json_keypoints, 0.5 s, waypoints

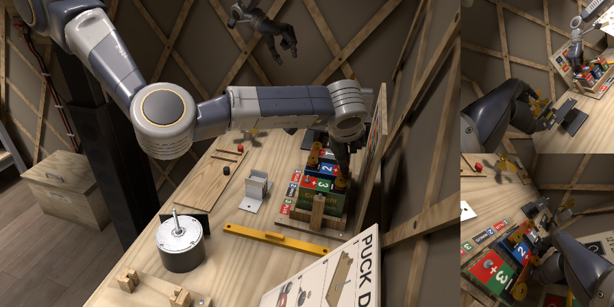R 590 -2 131, 26 4 -97, -17 99 0, 26, tips 15 27 124, 23 68 126, 6 68 125, -10 40 66, -21 40 59. L 364 346 260, 48 -21 -85, -78 35 -52, 31, tips 15 -15 125, 15 -78 125, 6 -43 74, -10 -41 66, -22 -39 59. Base. Camera 579 -625 574, -34 75 -57, 92 38 -5
{"right": {"points": [558.9, -6.9, 246.6, 593.7, -24.6, 130.9, 586.1, 20.4, 130.7], "thumb": [15.2, 27.3, 123.8], "index": [23.4, 68.3, 125.7], "middle": [6.2, 67.7, 124.6], "ring": [-9.5, 39.9, 65.7], "little": [-20.9, 39.6, 59.1]}, "left": {"points": [306.7, 371.2, 362.5, 344.3, 354.8, 247.0, 383.8, 337.4, 273.4], "thumb": [15.2, -15.1, 124.6], "index": [15.0, -78.2, 125.5], "middle": [6.1, -43.3, 74.2], "ring": [-9.8, -40.6, 65.7], "little": [-21.6, -38.7, 59.4]}, "base": [0.0, 0.0, 0.000]}

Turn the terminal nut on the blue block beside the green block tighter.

{"right": {"points": [558.3, -6.4, 247.9, 593.3, -25.3, 132.2, 585.2, 22.2, 132.0], "thumb": [15.1, 25.5, 123.9], "index": [23.6, 68.5, 126.0], "middle": [6.1, 68.5, 124.9], "ring": [-9.5, 39.9, 65.4], "little": [-21.4, 39.5, 58.6]}, "left": {"points": [306.7, 371.0, 362.5, 344.5, 354.6, 247.0, 383.7, 337.2, 273.3], "thumb": [15.1, -14.6, 124.6], "index": [15.0, -78.0, 125.5], "middle": [6.1, -43.8, 73.6], "ring": [-9.9, -40.7, 64.9], "little": [-21.3, -38.8, 58.6]}, "base": [0.1, 0.0, 0.000]}
